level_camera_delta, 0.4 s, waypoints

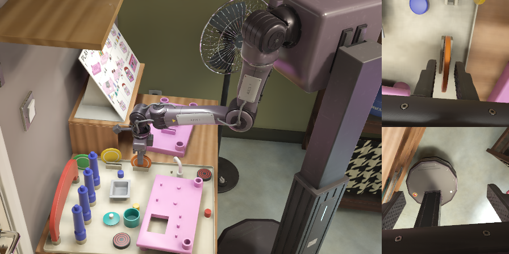R 404 775 1620, 0 100 0, 85 0 53, 110. L -109 1169 1230, 0 100 0, 3 0 100, 24. Base. Camera 1995, 4 63 77, 100 -7 0

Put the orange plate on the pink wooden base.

R500500500500500500500 L500500500500500500476 B500500500
